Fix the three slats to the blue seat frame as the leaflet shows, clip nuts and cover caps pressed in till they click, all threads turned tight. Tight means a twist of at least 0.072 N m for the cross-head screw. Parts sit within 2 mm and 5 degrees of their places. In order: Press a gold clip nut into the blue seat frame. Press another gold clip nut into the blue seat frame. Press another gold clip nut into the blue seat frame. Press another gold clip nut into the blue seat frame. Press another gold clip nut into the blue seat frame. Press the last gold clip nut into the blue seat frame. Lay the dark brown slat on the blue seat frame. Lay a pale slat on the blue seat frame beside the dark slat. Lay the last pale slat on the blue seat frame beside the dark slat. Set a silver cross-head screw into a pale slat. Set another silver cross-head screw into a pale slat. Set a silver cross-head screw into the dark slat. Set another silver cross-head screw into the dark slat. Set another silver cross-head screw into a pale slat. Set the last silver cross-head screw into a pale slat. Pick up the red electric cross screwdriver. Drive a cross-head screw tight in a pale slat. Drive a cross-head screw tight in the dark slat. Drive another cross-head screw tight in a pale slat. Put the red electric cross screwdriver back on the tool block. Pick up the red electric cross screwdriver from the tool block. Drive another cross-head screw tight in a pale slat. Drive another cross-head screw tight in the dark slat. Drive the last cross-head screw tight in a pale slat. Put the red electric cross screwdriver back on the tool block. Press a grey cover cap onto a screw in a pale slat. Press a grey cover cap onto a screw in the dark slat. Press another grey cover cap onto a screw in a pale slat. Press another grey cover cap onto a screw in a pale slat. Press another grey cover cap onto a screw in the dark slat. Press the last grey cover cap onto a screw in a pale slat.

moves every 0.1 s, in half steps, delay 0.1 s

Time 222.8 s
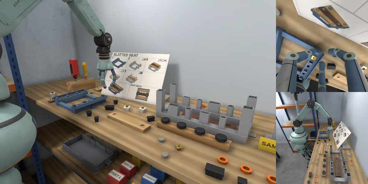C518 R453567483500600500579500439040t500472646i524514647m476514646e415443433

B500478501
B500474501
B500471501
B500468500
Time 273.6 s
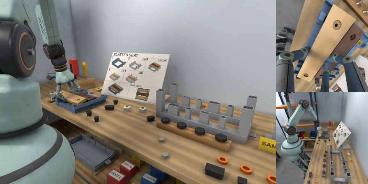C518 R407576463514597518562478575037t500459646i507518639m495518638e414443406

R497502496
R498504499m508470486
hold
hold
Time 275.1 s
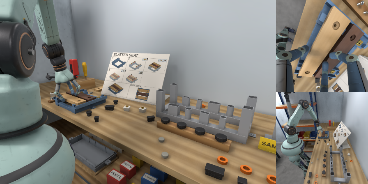C518 R407575463514598517562478575060t500452646i525522644m476522644e414442405

R500492500i515502502m484502502
R500492500t500497500i512503501m487503501
R500492500
hold
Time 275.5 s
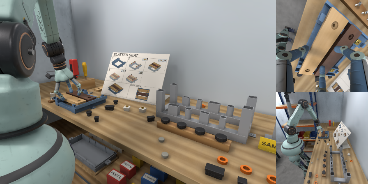C518 R407573463514598517562478575079t500452647i540524646m460524646e414441405

hold
R500500500
hold
R500498500
R500490500
R500480500t500505500i496497500m504497500
R507474504500502500500
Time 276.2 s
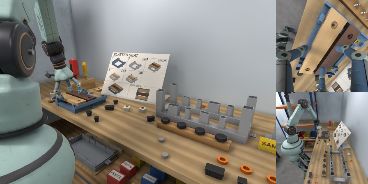C518 R407572463514598517562478575083t500450646i543525646m458525646e414440404

R520472510503506499500t500505500i496497500m504497500
R540468523504512500500t500505500i494497500m506497500
R553468533506518501500t500516497i481489496m519489496
R551474532506518501500t500507499i492495499m508495499
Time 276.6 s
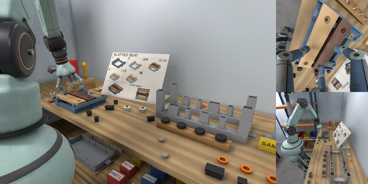C518 R413565466515597518567477571069t500457647i537521646m464521646e419437401

R538482526504512500500t500497501i504502501m496502501
R520490514503506499500t500491502
hold
hold
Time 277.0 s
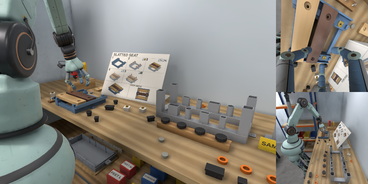C518 R420562471516597520572475565064t500459647i534520646m466520646e421437401

hold
hold
B500502500
B500506500
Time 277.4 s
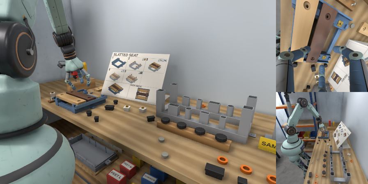C518 R420562471516597520572475564070t500457647i537521647m463521647e421437401

B500511500
B500516500
B500521500
B500524500
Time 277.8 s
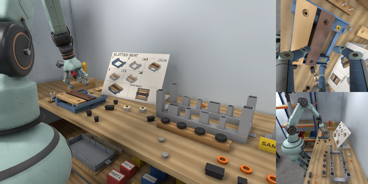C518 R414562475516597520572475564070t500457647i537521647m463521647e416437405

B500527500
B500530500
B500533500
B500535500
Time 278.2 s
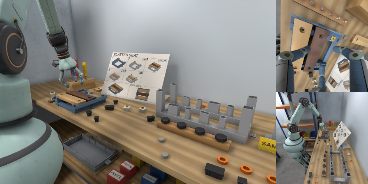C518 R404562483516597520572475564070t500457647i537521647m463521647e406437413

B500537500
B500537500
B500538500
B500538500
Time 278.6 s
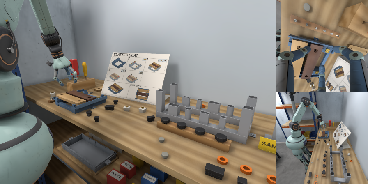C518 R393562491516597520572475564070t500457647i537521647m463521647e396437420

B500537500
B500535500
B500533500
B500531500
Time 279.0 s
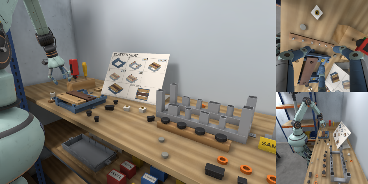C518 R379562502516597520572475564070t500457647i537521647m463521647e381437432

B500528500
B500525500
B500521500
B500516500
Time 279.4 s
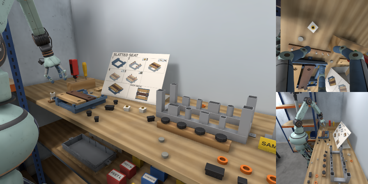C518 R371562509516597520572475564070t500457647i537521647m463521647e374437438

B500512500
B500508500
hold
hold
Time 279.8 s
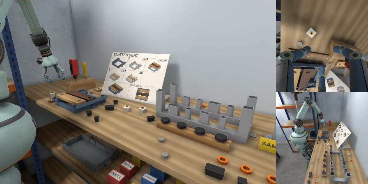C518 R368562511516597520572475564070t500457647i537521647m463521647e370437441

hold
hold
hold
R507482490505508503500
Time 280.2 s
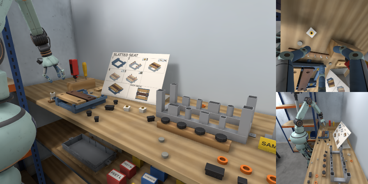C518 R368562511516597520572475564070t500457647i537521647m463521647e370437441

R517464480510518507500
R533460479512528511500
R551470488513538513500
R579480508514550516500
